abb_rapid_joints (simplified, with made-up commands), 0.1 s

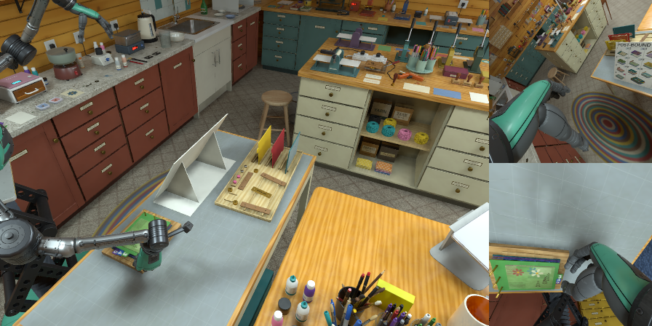R joints 19 65 -15 63 85 -103 73, 347 -501 120, -15 88 -46, -16 -48 -86, 22, tips 15 28 124, 24 65 125, 6 66 125, -10 40 66, -21 39 59. L joints 101 44 -50 86 69 -108 33, 503 225 585, 0 0 -100, -100 0 0, 96, tips 15 12 123, 21 -106 124, 4 -106 125, -13 -107 122, -28 -104 102. Torso joints 351. Base. Camera 249 -1205 977, 45 65 -61, 82 -57 1
T_ROB_R: MoveAbsJ [19.4,64.5,-14.6,63.5,85.1,-103.0,72.7], v10, fine, tool0;
T_ROB_R: g_MoveTo 22.5;
T_ROB_R: Set_thumb [14.5,27.9,123.8];
T_ROB_R: Set_index [23.6,65.3,125.5];
T_ROB_R: Set_middle [5.9,65.5,125.1];
T_ROB_R: Set_ring [-10.2,39.9,66.0];
T_ROB_R: Set_little [-21.2,39.4,59.4];
T_ROB_L: MoveAbsJ [101.4,43.5,-50.1,86.0,68.7,-107.8,32.7], v10, fine, tool0;
T_ROB_L: g_MoveTo 96.0;
T_ROB_L: Set_thumb [15.0,12.0,123.1];
T_ROB_L: Set_index [21.1,-105.7,124.2];
T_ROB_L: Set_middle [4.0,-106.2,125.3];
T_ROB_L: Set_ring [-12.5,-106.9,121.5];
T_ROB_L: Set_little [-28.1,-104.4,102.2];
Set_torso [351.0];
Set_base [0.0,0.0,0.0];

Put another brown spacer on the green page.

T_ROB_R: MoveAbsJ [20.3,64.1,-15.1,63.0,84.5,-103.3,72.7], v60, fine, tool0;
T_ROB_R: g_MoveTo 22.2;
T_ROB_R: Set_thumb [14.6,27.7,123.9];
T_ROB_R: Set_middle [5.9,65.6,125.1];
T_ROB_R: Set_ring [-10.3,39.8,66.0];
T_ROB_R: Set_little [-20.8,39.5,59.5];
T_ROB_L: MoveAbsJ [101.4,43.3,-50.2,85.3,68.5,-107.5,32.3], v30, fine, tool0;
Set_base [10.5,0.8,0.5];
